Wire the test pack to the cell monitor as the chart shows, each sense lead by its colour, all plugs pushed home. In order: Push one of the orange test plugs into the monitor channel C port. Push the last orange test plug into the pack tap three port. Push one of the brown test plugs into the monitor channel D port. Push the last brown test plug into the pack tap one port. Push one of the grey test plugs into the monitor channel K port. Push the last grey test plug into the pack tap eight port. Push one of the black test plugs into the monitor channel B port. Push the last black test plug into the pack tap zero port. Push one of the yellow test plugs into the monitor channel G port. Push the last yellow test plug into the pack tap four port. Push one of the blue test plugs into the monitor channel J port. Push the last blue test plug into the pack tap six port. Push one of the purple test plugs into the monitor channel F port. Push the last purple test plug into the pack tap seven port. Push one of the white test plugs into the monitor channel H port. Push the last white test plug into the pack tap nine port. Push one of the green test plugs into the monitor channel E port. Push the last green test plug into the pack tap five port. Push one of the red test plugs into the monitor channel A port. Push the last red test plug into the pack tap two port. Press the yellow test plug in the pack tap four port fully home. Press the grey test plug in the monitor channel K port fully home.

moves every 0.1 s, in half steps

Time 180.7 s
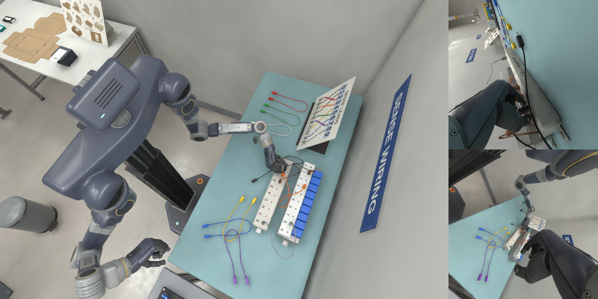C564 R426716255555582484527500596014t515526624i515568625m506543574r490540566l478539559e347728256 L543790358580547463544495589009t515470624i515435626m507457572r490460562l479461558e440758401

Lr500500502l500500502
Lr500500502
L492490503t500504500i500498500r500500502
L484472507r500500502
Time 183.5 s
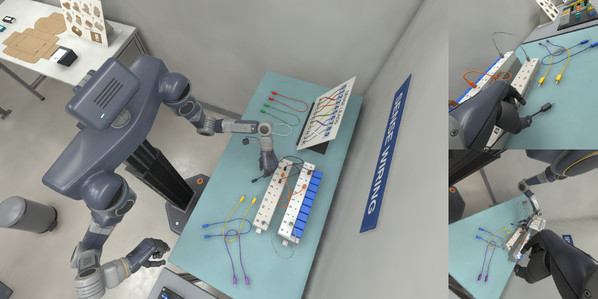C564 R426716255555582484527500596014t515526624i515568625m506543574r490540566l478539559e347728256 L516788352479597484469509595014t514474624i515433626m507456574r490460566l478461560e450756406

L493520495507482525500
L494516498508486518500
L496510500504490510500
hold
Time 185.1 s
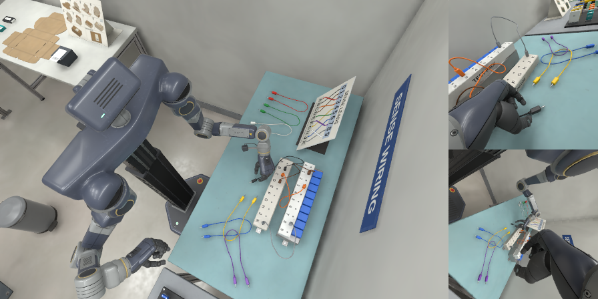C564 R426716255555582484527500596014t515526624i515568625m506543574r490540566l478539559e347728256 L510793349469594486459500591014t514474624i515433626m507456574r490460566l478461560e446757404

L474530489
L487536495
L496530500
L497520501
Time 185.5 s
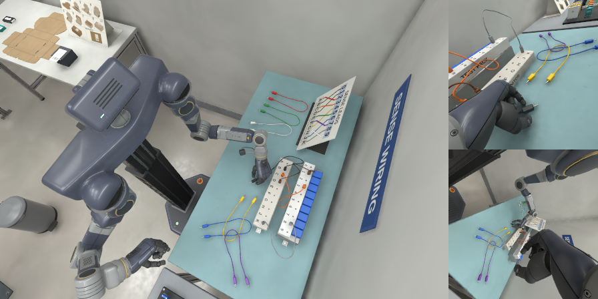C564 R426716255555582484527500596014t515526624i515568625m506543574r490540566l478539559e347728256 L507799348469594486459500591014t515474624i515433626m507456574r490460566l478461560e442758401

hold
L497508501t500495500i500505500
Li500506500
Lt500494500i501507500
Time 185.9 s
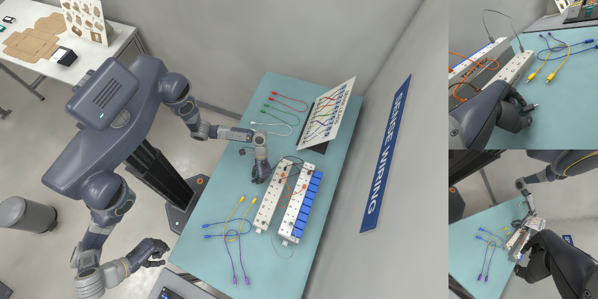C564 R425716255555582484527500596014t515526624i515568625m506543574r490540566l478539559e347728256 L507799348469594486459500591011t515473625i515438626m507457574r490460566l478461560e442758401

L497508501t500494500i501507500
Lt500494500i501507500
Lt499493499i500507499
Lt499492499i501507499
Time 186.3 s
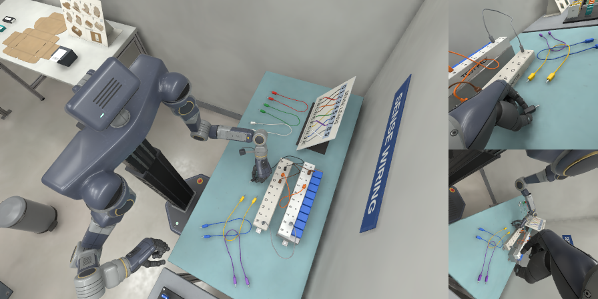C564 R425716256555582484527500596014t515526624i515568625m506543574r490540566l478539559e347728256 L507799348469594487459500591006t516471625i516445626m507457574r490460566l478461560e442758401

Lt499495499i501503499
Lt500487496i502510496m500500499r500500499l501500499
Lt501479493i503518492m500500497r500500497l501500497
Lt502473490i504522490
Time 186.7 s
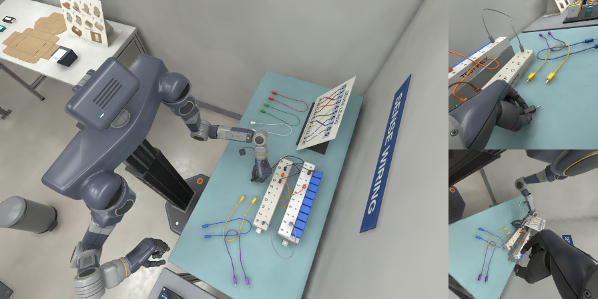C564 R425716256555582484527500596014t515526624i515568625m506543574r490540566l478539559e347728256 L507799348469594487459500591003t516469625i516447625m507456572r490460564l479461558e442758401

Lt501475491m500500497r500500497l501500497
Lt501475491m500500497r500500497
Lm500500497l500500498
Lm500500497r500500497l500500498
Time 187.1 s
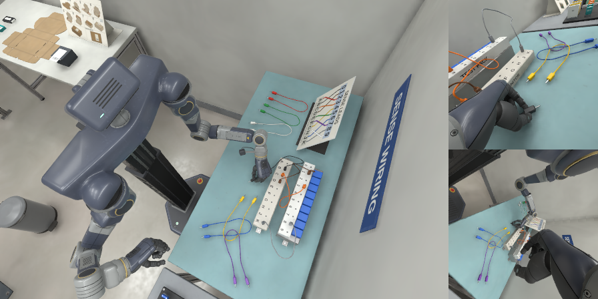C564 R425716256555582484527500596014t515526624i515568625m506543574r490540566l478539559e347728256 L507799348469594487459500591002t516469625i516447625m507456568r490460561l479460555e442758401

L498502499
L498482499499502497500m500500497r500499497l500499498
L501456503496506494500
L513430516491512485500t502482494i503516493m500500497r500499498l500499498
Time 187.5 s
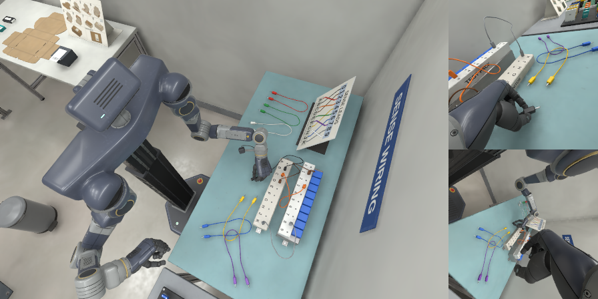C564 R426716255555582484527500596014t515526624i515568625m506543574r490540566l478539559e347728256 L508793348472595486462503593002t515468624i516446626m507456565r490459558l479459553e442758401

L526416530488518476500t502488497i502510496m500499498r500499498
L541420543490520472500t502487497i502511496m500499498l500499499e541490538
L555430551490520472500t502485496i502514495r499499499l500499499
L562436555490518472500t503482494i503517493r499498499
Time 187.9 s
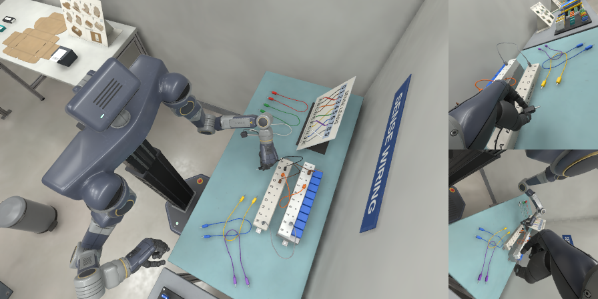C564 R426716255555582484527500596014t515526624i515568625m506543574r490540566l478539559e347728256 L519776357490598481478517596003t515468625i516446626m507455563r490458556l478458551e450756408

L561438557491516475500t503481493i504519491
L561440557491516475500t503483495i503517493
L561440557492516473500t502489497i501511496
L561440557492514473500
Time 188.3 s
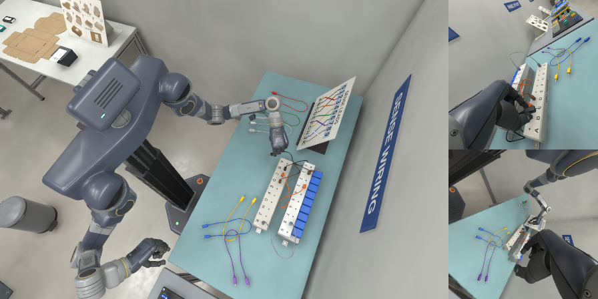C564 R426716255555582484527500596014t515526624i515568625m506543574r490540566l478539559e347728256 L534763369507596475494526596003t516468625i517445626m507455563r490457556l478458551e462750417

L562442555494514474500t502489497
L563442556494514472500
L563442556494512472500
L561442557494510472500
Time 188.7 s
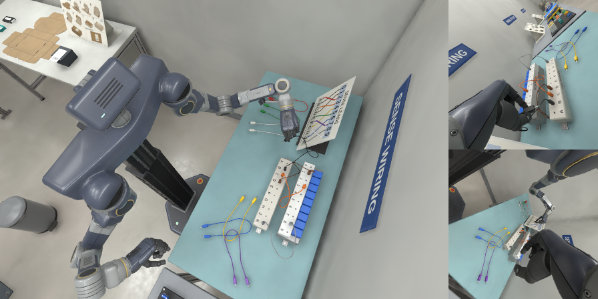C564 R426716256555582484527500596014t515526624i515568625m506543574r490540566l478539559e347728256 L549750381524592468510530595003t516468625i516445626m507455563r490457556l478458551e472742425

L561442557496510472500
L563442556496510472500
L562446554497510471500
L560456544496510468500
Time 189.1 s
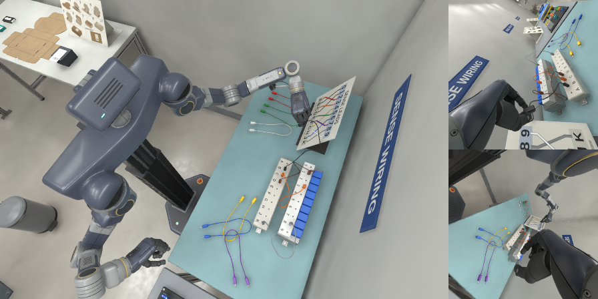C564 R426716256555582484527500596014t515526624i515568625m506543574r490540566l478539559e347728256 L563738392540584463524530592003t516468625i516445626m507455563r490457556l478458551e482731430

L556474527497510466500
L538508492499508465500
L517542457500506463500
L502562436501504466500t502489497
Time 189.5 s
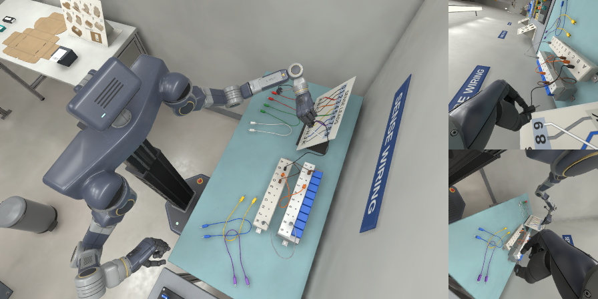C564 R426716256555582484527500596014t515526624i515568625m506543574r490540566l478539559e347728256 L572742388558570459537523590003t516468625i516445626m507455563r490457556l478458551e484730428

L492566423502504468500
L488556413502504468500
L487542406502502468500
L486524401502502468500
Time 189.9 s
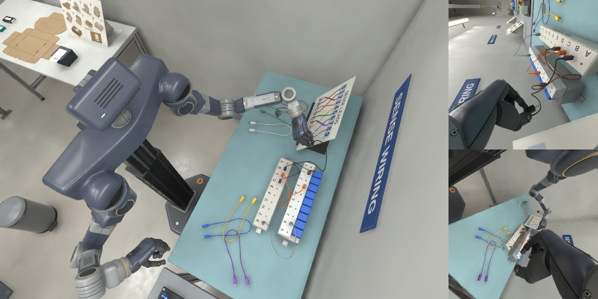C564 R426716256555582484527500596014t515526624i515568625m506543574r490540566l478539559e347728256 L570753369572556458543512590003t516468625i516445626m507455563r490457556l478458551e475742419

L486516401505502467500
L493538422507500466500
L498564447507498468500t502487496i503514495
L502564475504498480500t502484495i503516493
